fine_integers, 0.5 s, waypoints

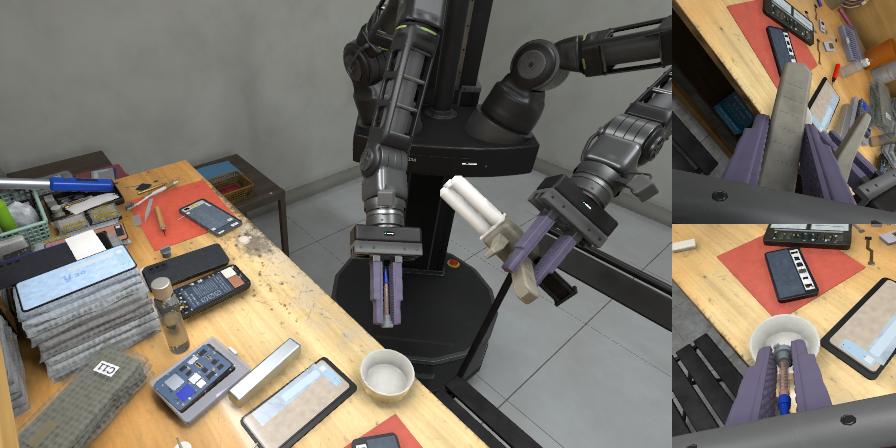R 668 -124 89, 78 9 -62, 21 -97 12, 16. L 641 65 180, 57 -58 -58, -24 -80 55, 28. Camera 1136 -153 599, -81 -9 -58, -12 99 1
66829,-12427,8882,27904,3726,13620,1594,64139,6457,18018,23395,-509,8611,2820

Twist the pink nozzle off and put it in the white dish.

71164,-11790,5388,27983,3692,13633,14,64134,6453,18050,23399,-487,8559,38
